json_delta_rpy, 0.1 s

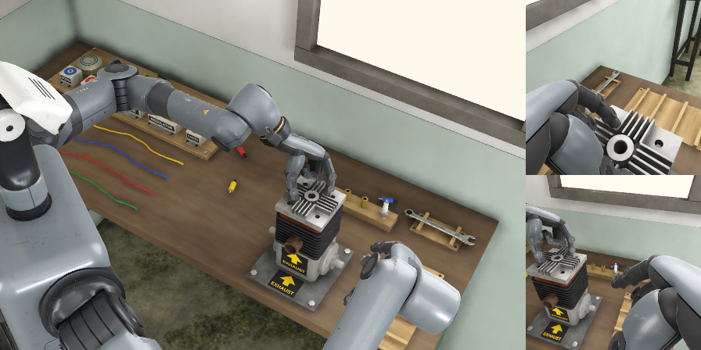R 515 -277 279, -27 49 -83, 88 48 0, 71, tips 16 -13 122, 29 105 124, 6 44 75, -13 40 66. L 566 -24 216, -13 -42 -90, -99 12 8, 31, tips 16 -14 124, 26 -77 125, 6 -45 63, -14 -43 57. Base. Camera 13 -780 1219, 35 60 -72, 87 -48 2

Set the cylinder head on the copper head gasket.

{"left": {"position": {"x": 0.0, "y": 0.2, "z": -2.2}, "grip": 0.16}}
